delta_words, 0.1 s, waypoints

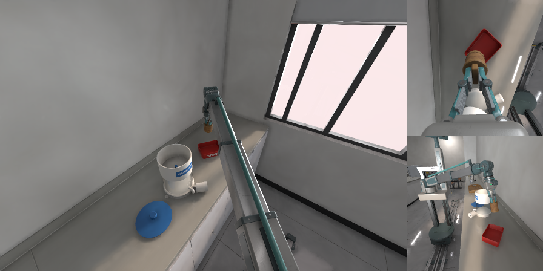R 32 531 829, -2 96 28, 88 15 -45, 11. Base. Camera 833, 0 61 79, 100 0 0

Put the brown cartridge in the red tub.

R right 6 down 41 away 13 tipnear 4 cw 6 tipleft 1 close 11 B499500500
